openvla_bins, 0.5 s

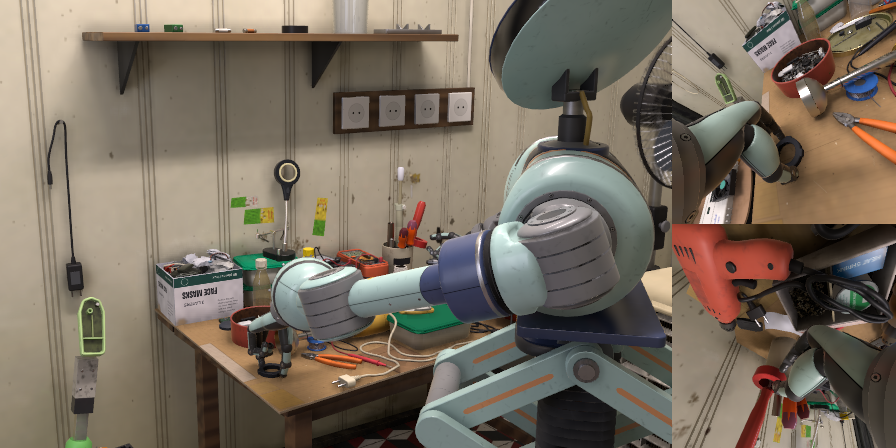R 259 54 2099, -79 -26 55, -26 96 8, 8, tips 16 30 124, 16 61 125, 6 45 63, -10 43 56. L -126 282 1556, -1 97 23, 72 17 -68, 30, tips 15 -16 124, 14 -79 125, 6 -43 74, -10 -40 66. Camera 651, 0 -97 -23

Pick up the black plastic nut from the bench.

135 131 123 128 128 128 82 127 115 128 128 142 129 128 126 136 128 126 135 128 128 128 128 128 128 37 129 120 126 130 137 126 128 128 125 128 128 126
